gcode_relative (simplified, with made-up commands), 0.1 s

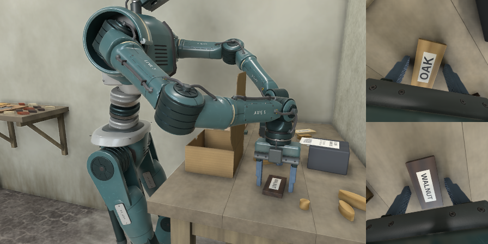R 485 -215 12, 0 0 -100, 96 -29 0, 72. L 507 -11 12, 0 0 -100, 45 -89 0, 72. Base. Camera 359 -900 346, -18 96 -23, 98 18 -1

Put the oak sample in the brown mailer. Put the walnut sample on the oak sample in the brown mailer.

T1 G91 G1 X0.0 Y0.0 Z0.0 A0.0 B0.0 C0.0 S32.0
T2 G91 G1 X0.3 Y0.5 Z0.3 A0.0 B0.0 C0.0 S32.1
